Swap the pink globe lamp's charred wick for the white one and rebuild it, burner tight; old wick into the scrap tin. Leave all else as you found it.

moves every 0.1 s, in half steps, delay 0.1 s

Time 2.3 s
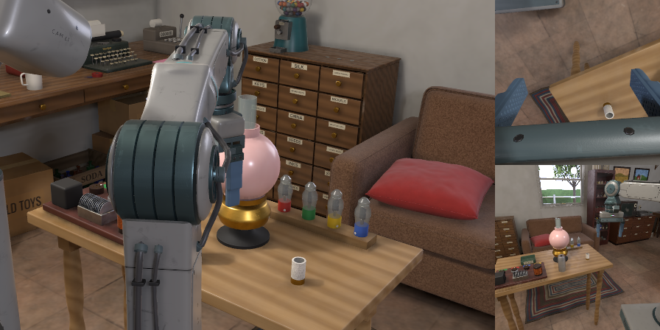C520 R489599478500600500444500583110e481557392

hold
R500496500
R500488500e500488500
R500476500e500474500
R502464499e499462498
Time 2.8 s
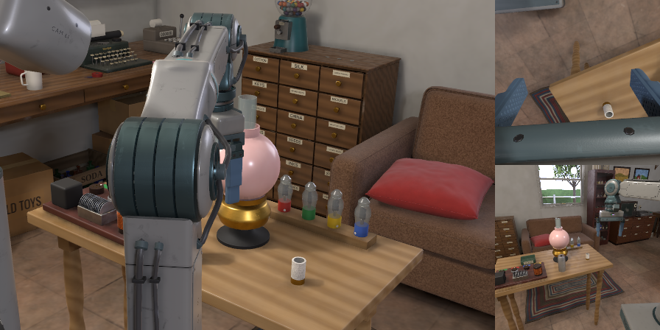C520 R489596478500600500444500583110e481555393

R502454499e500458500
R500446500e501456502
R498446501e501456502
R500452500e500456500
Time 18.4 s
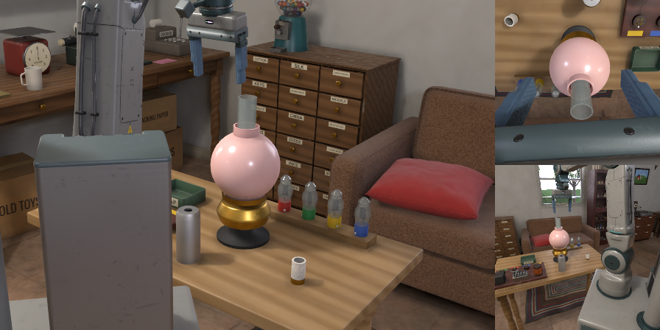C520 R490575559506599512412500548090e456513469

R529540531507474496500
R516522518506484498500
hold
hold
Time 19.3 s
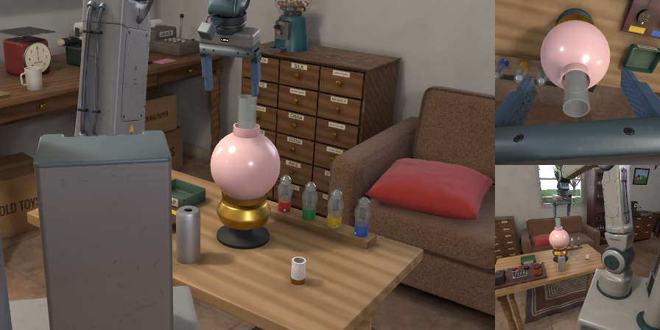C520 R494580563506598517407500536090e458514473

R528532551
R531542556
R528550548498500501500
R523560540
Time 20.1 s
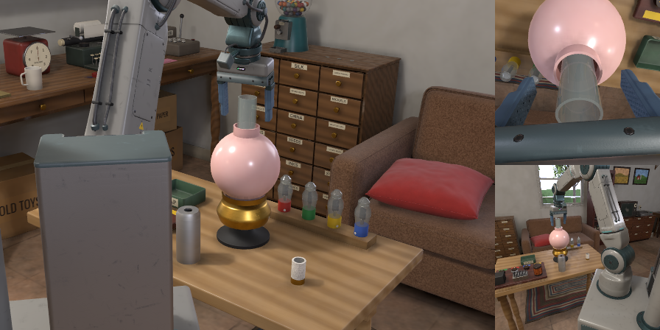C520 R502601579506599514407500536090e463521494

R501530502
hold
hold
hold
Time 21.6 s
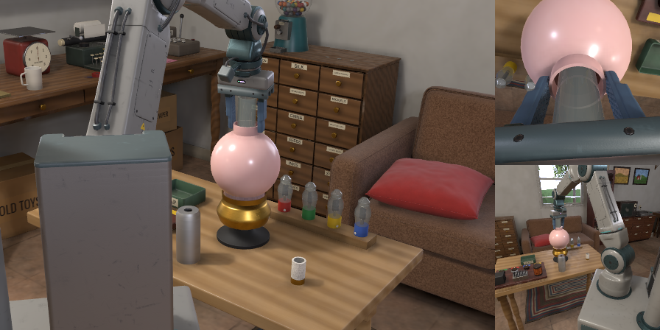C520 R503601579505599513407500536057e463521495

R502408499
R501396502
R501394502
R500392500
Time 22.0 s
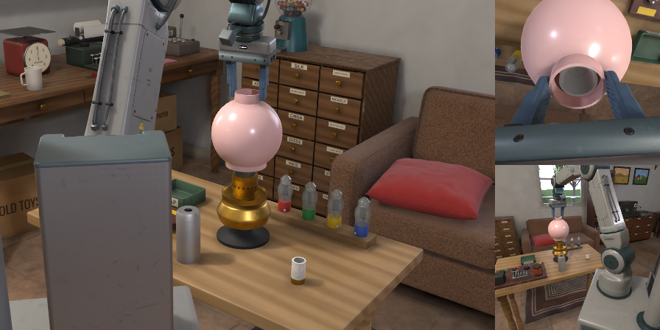C520 R503581579505599513407500536057e463520492

R500392500
R500392500
R501394502
R501394502
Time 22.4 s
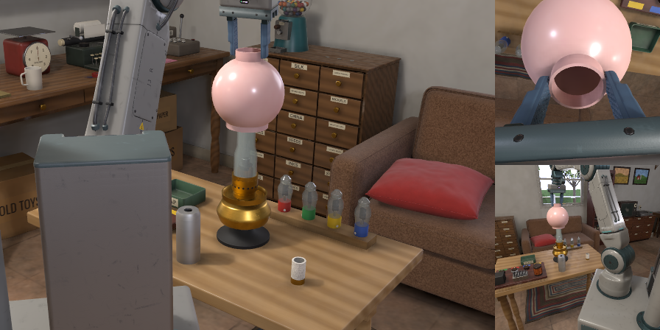C520 R503559579505599513407500536057e464521494

R504396500500502500500
R522402491502506499500
R547420480502512499500
R570466468502518499500
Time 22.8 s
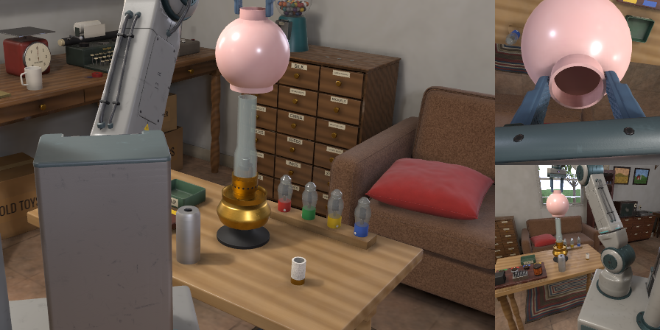C520 R507539577505599513408500540057e470526502

R584516461500520500500
R586548457500520500500
R582562457500518500500
R575570462499518498500
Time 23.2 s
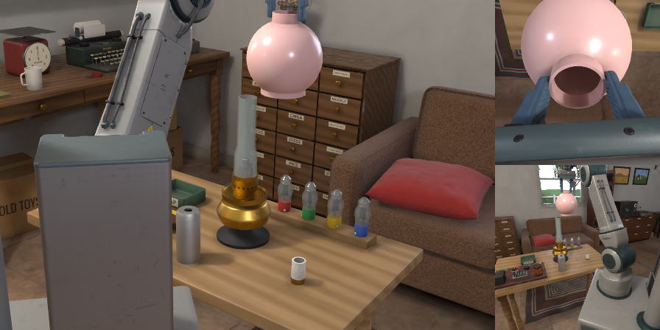C520 R525547569507599512415499552057e473524497

R572574464499516498500
R568578466500514500500
R568582466500514500500
R567582467500514500500
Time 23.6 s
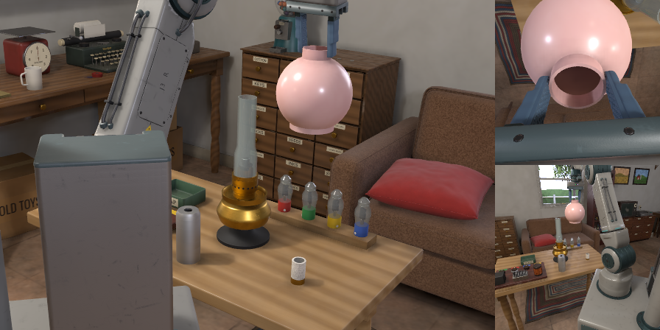C520 R540564562509599511421500562057e475523493

R563584469500514500500
R560586471500514500500
R559588470500514500500
R556590472500512500500
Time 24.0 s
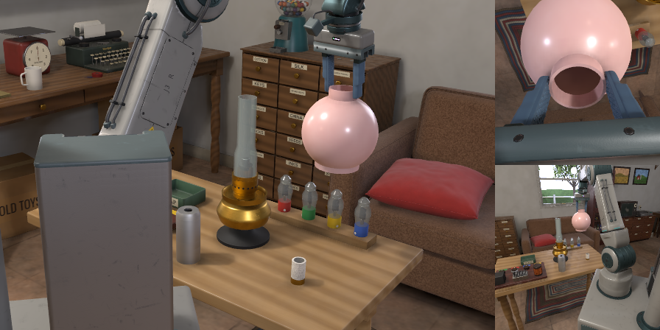C520 R553583556510599511428500569057e479524494

R554592473500512500500
R549594476498512501500
R544596477498512501500
R540598477500510500500
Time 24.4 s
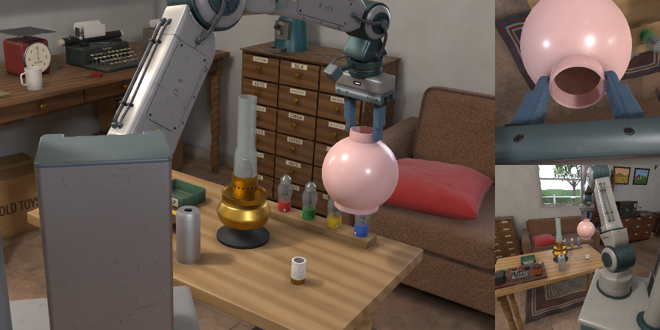C520 R564603551510599509434500575057e486529498

R535600480500510500500
R525596487
R515586493500504500500
R505564497
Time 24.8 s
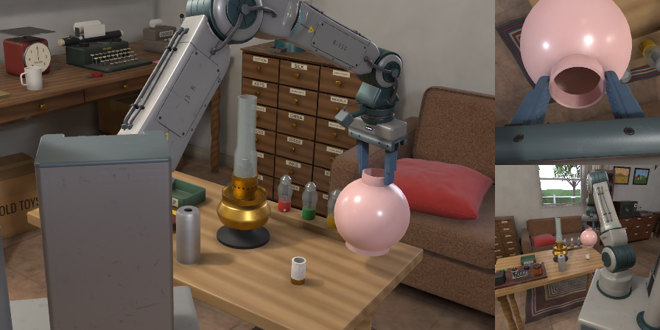C520 R570624549511599509438500578057e492534502

R501542497
R499528498
R499524498
hold
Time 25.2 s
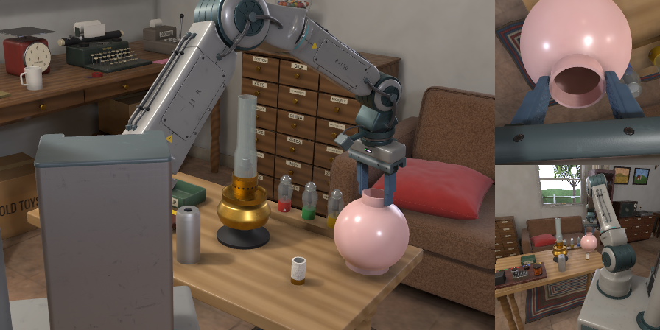C520 R570631548511599509438500578057e494536504

R498506501500500500533
hold
hold
hold
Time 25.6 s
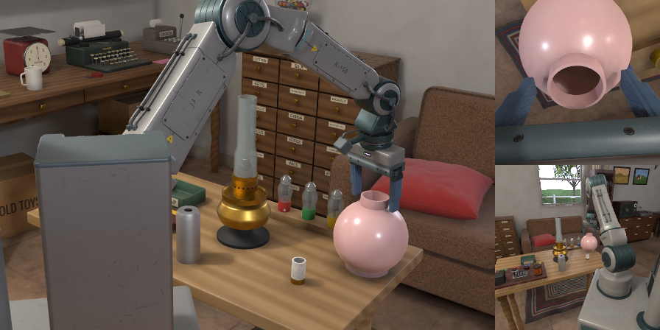C520 R570632548511599509438500578090e494537504

hold
hold
hold
hold
R498476497
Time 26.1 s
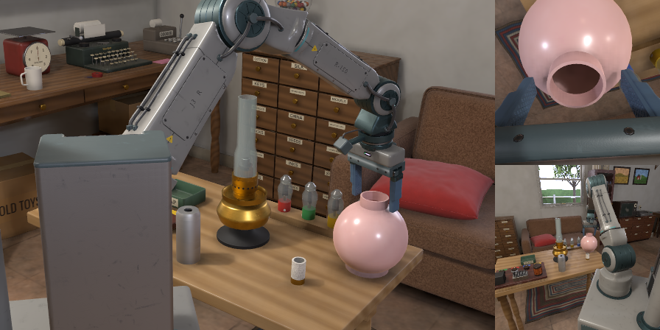C520 R570632548511599509438500578090e494537504

R492450498
R479426511498500501500
R464420530497502502496
R452422547497502502500
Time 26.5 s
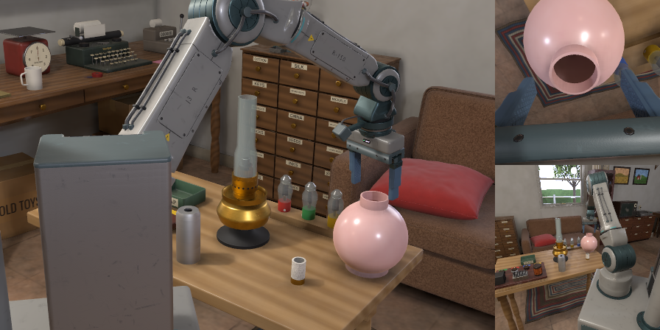C520 R567621550510599508438500579088e489533502

R443428555498502504500
R437432557498502504500
R432436557498504504495
R428438555498504504500
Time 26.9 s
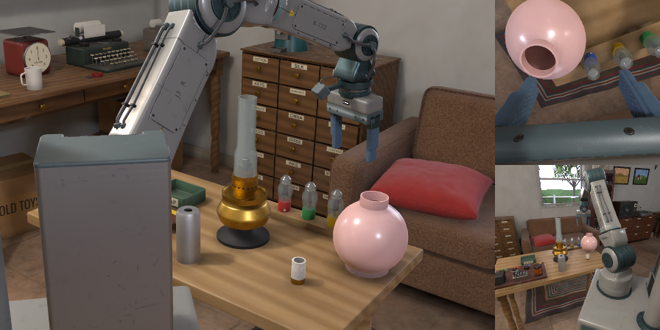C520 R554606561508599506440500580081e482530503

R423438551496502505500
R420442546496502505500
R415444542498502504496
R410446533498504504500
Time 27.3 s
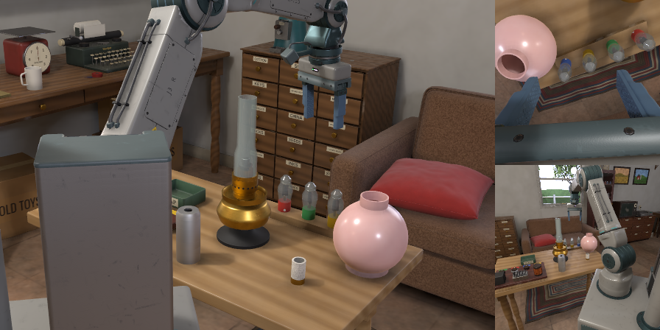C520 R538594571506600504442500581077e474528504

R406448527498504504500
R403452519498502504500
R400456514496502505500
R396466504496504505500
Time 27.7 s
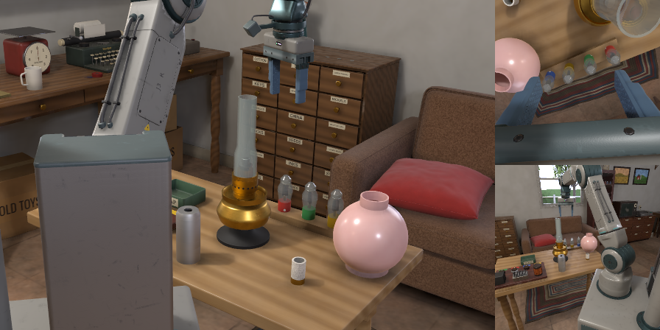C520 R518583576504600502443500582077e466525501

R398476500496504505497
R418498498498502504497
R444516498499502503497
R474518500499500503500
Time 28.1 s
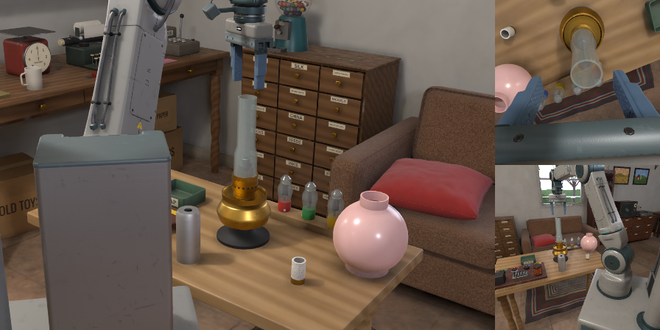C520 R499580575501600500445501584074e460522496

R493506500
hold
hold
hold
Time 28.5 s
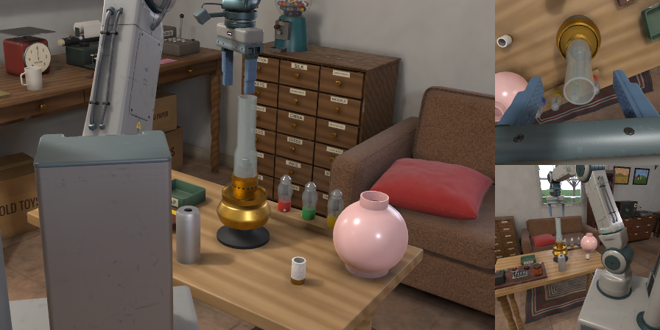C520 R497582575500600500445500584074e460521496

R500500500
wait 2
R513520509
R524540516
R528558518
R522562512
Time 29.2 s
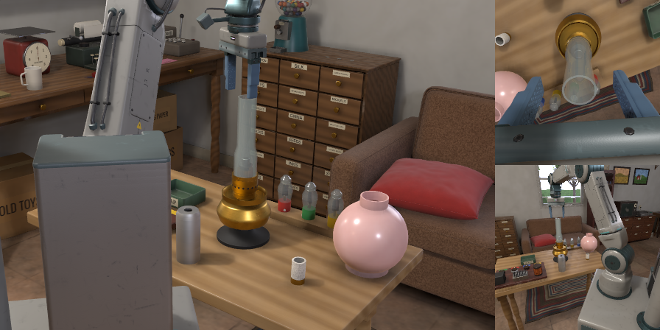C520 R500587578500600500445500584074e461524500

R510558505
R504550502
R500540500
R500530500
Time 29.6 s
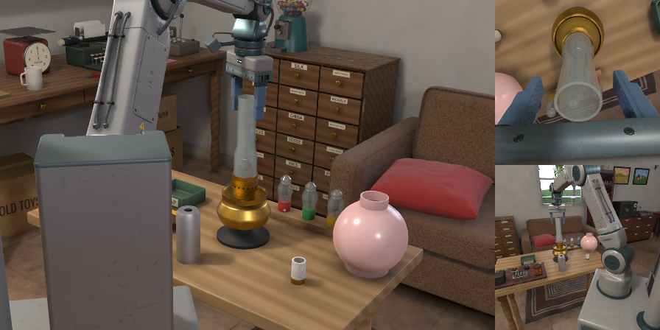C520 R503599579500600500445500584074e462525503

R498518501
R498506501
hold
R499498498500502500463
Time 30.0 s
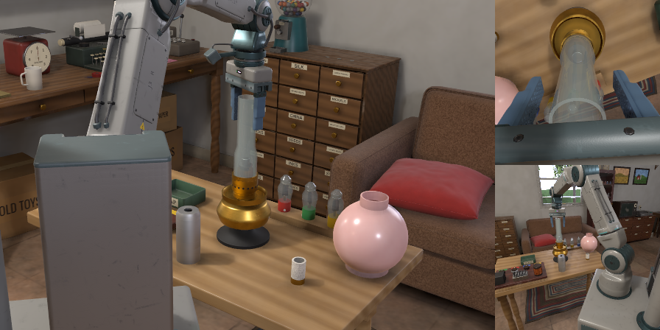C520 R502602579500600500445500584074e462525503

hold
R500500500500500500500
hold
hold
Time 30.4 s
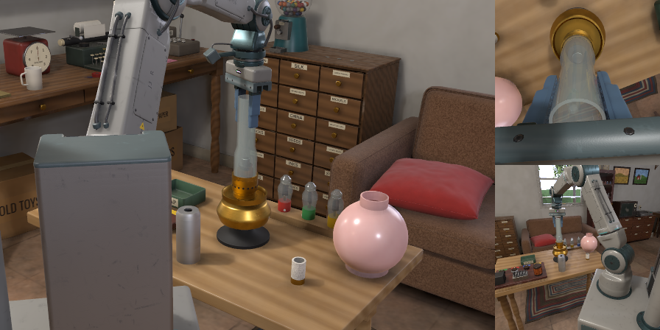C520 R502602579500600500445500584041e462525503

R502500499500500500494
hold
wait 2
R500478500
R500454500
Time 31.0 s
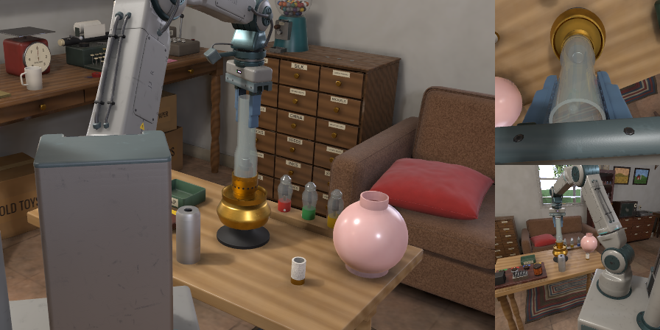C520 R502602579500600500445500584041e462525503

R500432500
R504426500
R531430497500508500500
R563448491500516500500
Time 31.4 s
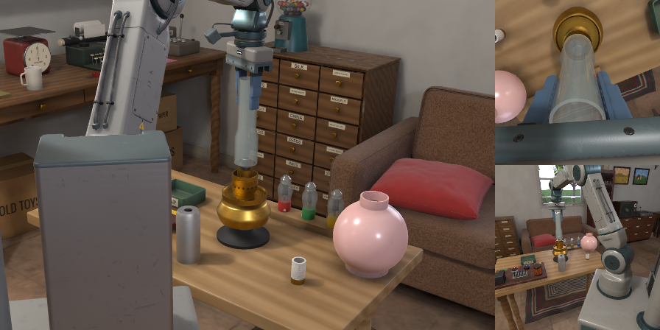C520 R503588579500600500446500584041e463525501

R585494489500522500500
R588542489500520500500
R578576488500518500500
R566590489500516500500
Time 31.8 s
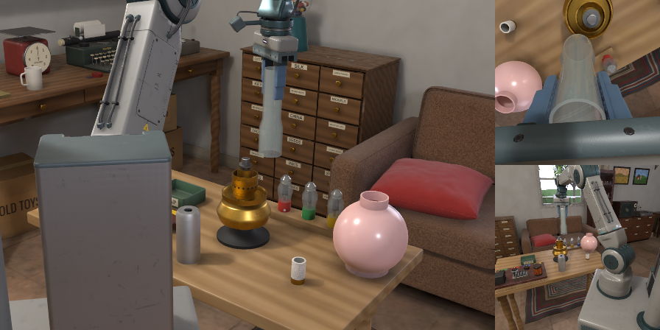C520 R520589577500600500458500591041e470528506

R553598490500512500500
R543604494500510500500
R530608495502508499500
R521608496502506499500
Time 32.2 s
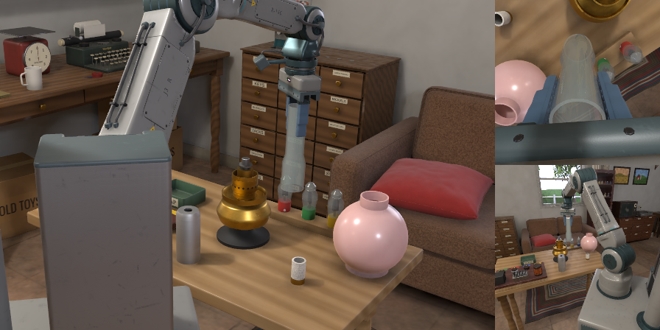C520 R531610575500600500467500594041e475533511

R512602497500504500500
R507592500
R503570501
R499548498
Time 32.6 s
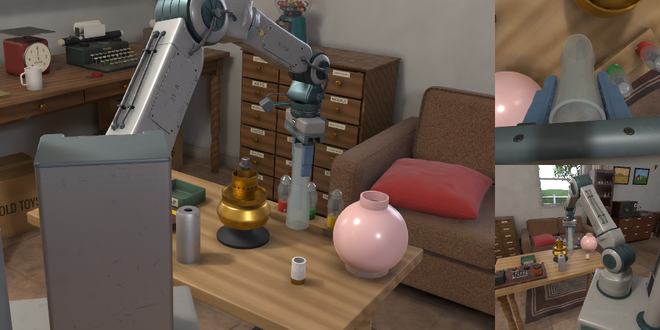C520 R533631575500600500469500595041e478539517

R499532498
R499526498
R500514500
R500504500500500500534
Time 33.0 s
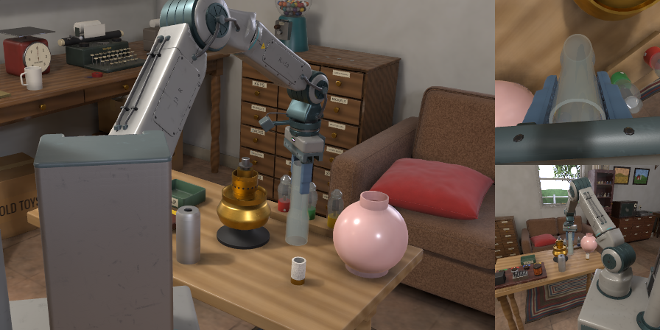C520 R533638575500600500469500595041e479540518

hold
hold
hold
hold
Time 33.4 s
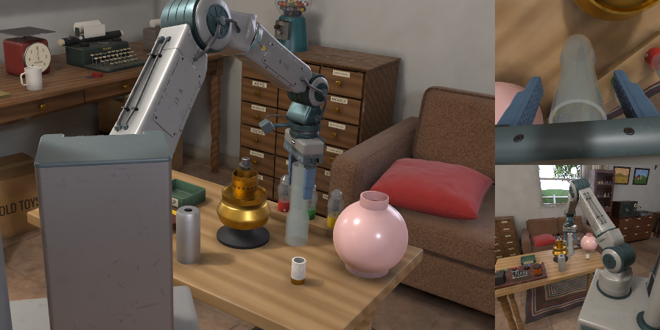C520 R533639575500600500469500595075e479541518

R500500500
hold
hold
R500474500
R498444501500504500500
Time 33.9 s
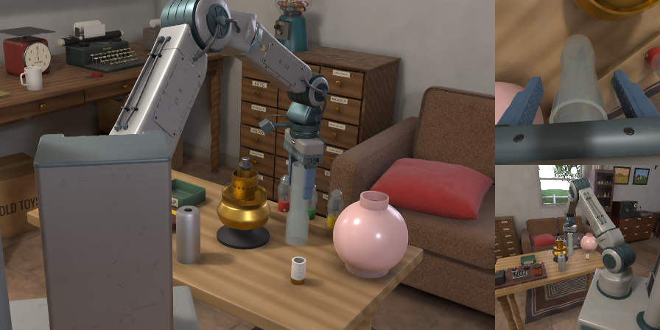C520 R533637575500600500469500595075e479540518

R492414503502524499500
R485404502500546500504
R472408508500574500500
R461426510497594499506
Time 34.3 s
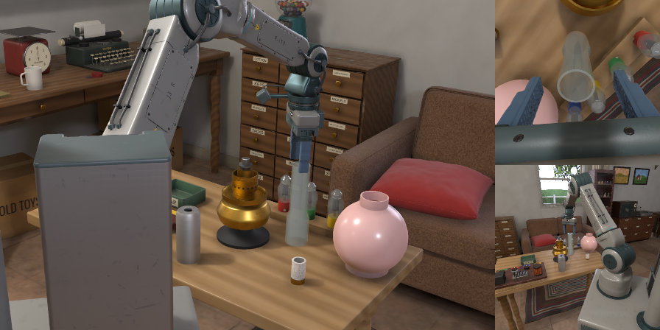C520 R530618575500600500500500600079e473535514

R454450513497602499500
R453468511498604501500
R452484509500606500500
R450494511500606500504
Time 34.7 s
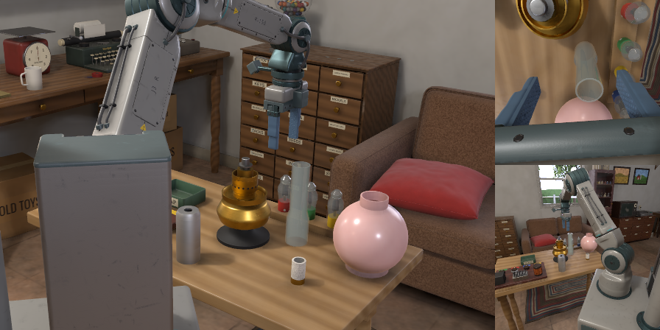C520 R520610578500600500568500573081e463533514

R449504513500606500500
R451510512498606501500
R453518511498604501500
R454524510497602499500
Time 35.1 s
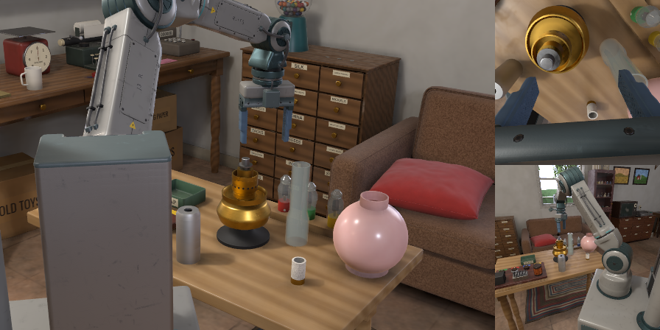C520 R510612580500600500600500506085e453534516

R463534509499588498500
R472536508500568500500
R485526502500538500500
hold
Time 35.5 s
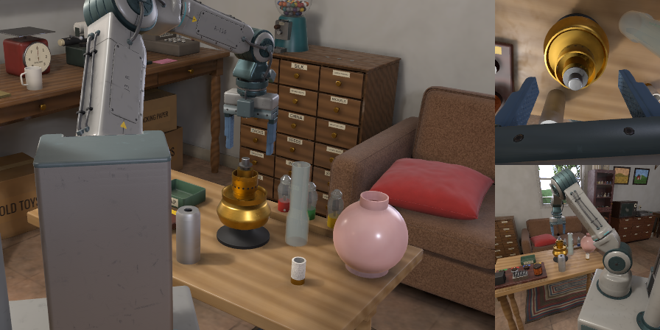C520 R504619582500600500591500458085e447537519

hold
hold
R495526492
R490552485
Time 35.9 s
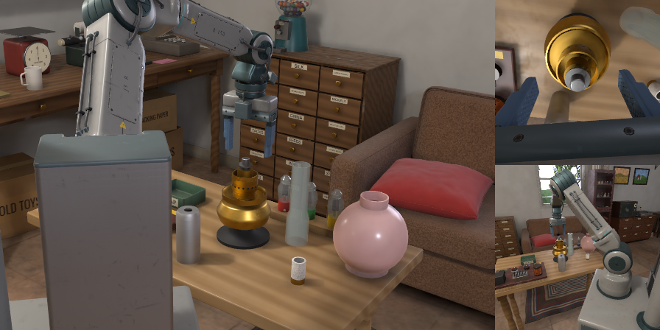C520 R503620581500600500591500458085e446537519

R491564486
R497560495
R501550497
R500538500
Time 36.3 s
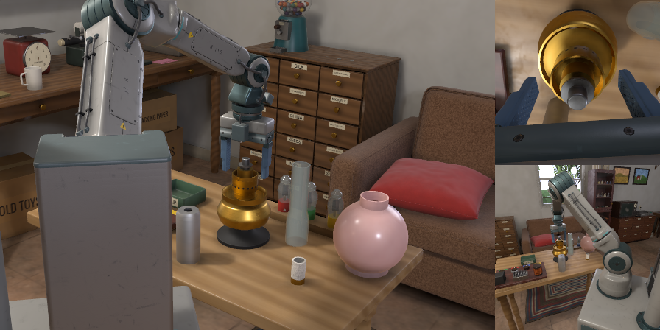C520 R502633579500600500591500458085e446539522

R498520501
R500508500
hold
R502500499500500500460
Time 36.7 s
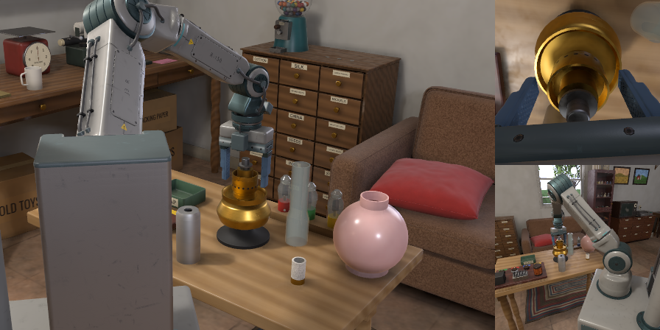C520 R502636579500600500591500458085e446540523

R500498500500500500460
R500498500500500500460
R500498500500500500490
R500498500500500500490
R500498500500500500490
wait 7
R500496500
hold
hold
R500498500
R500500500500492500500
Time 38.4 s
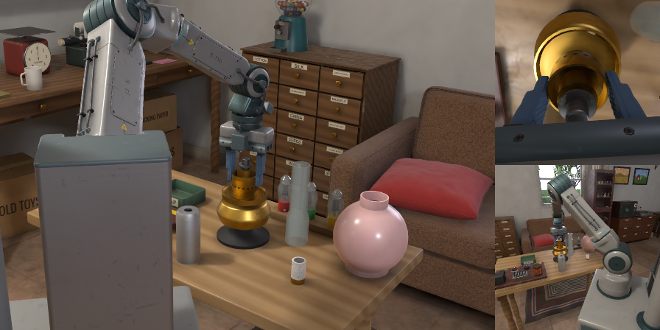C520 R502636579500600500591500458058e446540523

R500500500500454500500
R500500500500410500500
R500500500501386502500
R500500500501380502500
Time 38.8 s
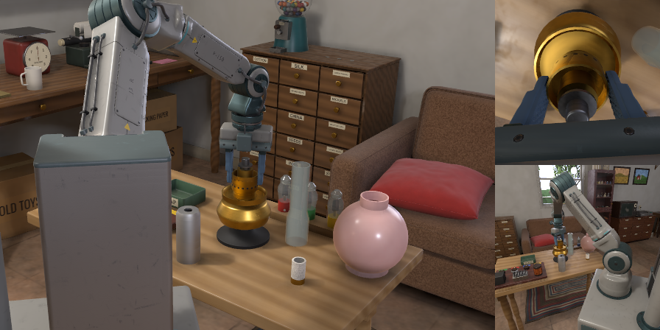C520 R502636579500600499600500509058e450538521

R500498500501380502500
R498498501501382502500
R498498501501382502500
R498498501501382502500
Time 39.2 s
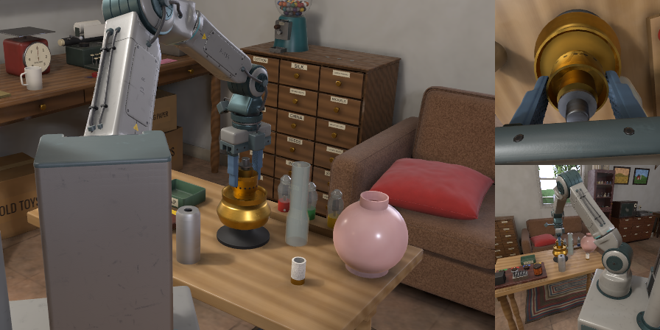C520 R502636579501600499558500582058e457535517

R499498503501382502500
R499498503501382502500
R499496503501382502500
R499496503501382502500
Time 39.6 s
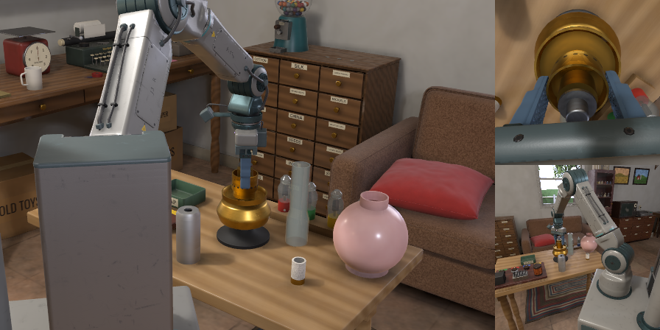C520 R502636579501600500477501597058e463533514

R499496503501382502500
R499496503501382502500
R499496503501384502500
R498494504499384503500
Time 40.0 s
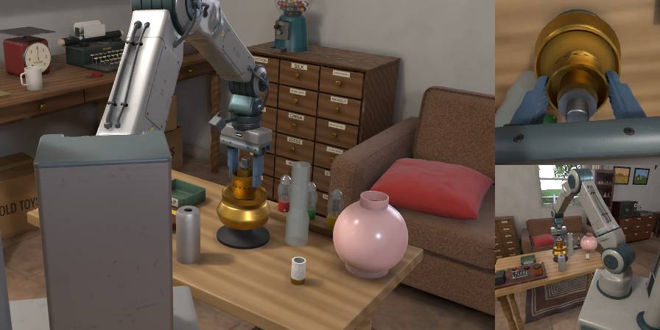C520 R503636579501600500412501547058e469532511

R498494504499382503500
R498494501501382502500
R500494500501382502500
R500494500501382502500
